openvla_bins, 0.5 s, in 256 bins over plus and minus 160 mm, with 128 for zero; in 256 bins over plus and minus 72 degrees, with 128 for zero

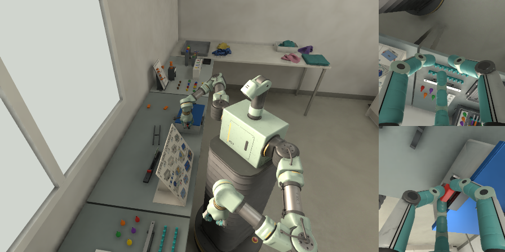R -23 2 1667, -1 65 76, 21 -74 64, 17, tips 0 -3 145, 20 11 148, -20 12 148. L 112 401 951, -6 69 72, 61 60 -52, 24, tips 0 20 147, 18 -10 147, -18 -10 147. Base. Camera 1143, 2 -78 -63

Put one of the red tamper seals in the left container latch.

128 132 131 128 128 128 5 128 125 128 132 127 128 127 128 129 128 128 128 128 128 128 43 128 128 128 128 128 128 128 128 128 128 128 128
